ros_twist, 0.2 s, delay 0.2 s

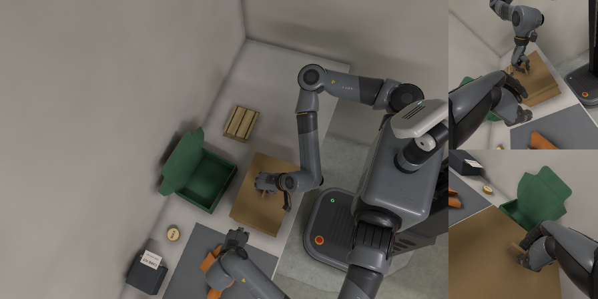R 431 126 137, 6 0 -100, 100 2 6, 3, tips 17 36 123, 24 55 125, 6 55 124, -13 42 56. L 420 361 243, 0 -1 -100, -17 99 -1, 26, tips 16 -25 124, 25 -68 125, 6 -68 125, -13 -40 67. Base. Camera 255 445 1468, 27 -29 -92, -91 -39 -14

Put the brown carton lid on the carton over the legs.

right_twist: {linear: {x: 0.002, y: -0.001, z: -0.004}, angular: {x: 0.00, y: 0.00, z: 0.00}}
right_gripper: {position: 0.000}
right_thumb: {thumb_x: 0.000, thumb_y: 0.000, thumb_z: 0.000}
right_index: {index_x: 0.000, index_y: 0.000, index_z: 0.000}
right_middle: {middle_x: 0.000, middle_y: 0.000, middle_z: 0.000}
right_ring: {ring_x: 0.000, ring_y: 0.000, ring_z: 0.000}
left_twist: {linear: {x: 0.000, y: 0.000, z: 0.000}, angular: {x: 0.00, y: 0.00, z: 0.00}}
left_gripper: {position: 0.026}
left_thumb: {thumb_x: 0.000, thumb_y: 0.000, thumb_z: 0.000}
left_index: {index_x: 0.000, index_y: 0.000, index_z: 0.000}
left_middle: {middle_x: 0.000, middle_y: 0.000, middle_z: 0.000}
left_ring: {ring_x: 0.000, ring_y: 0.000, ring_z: 0.000}
cmd_vel: {linear: {x: 0.000, y: 0.000}, angular: {z: 0.00}}
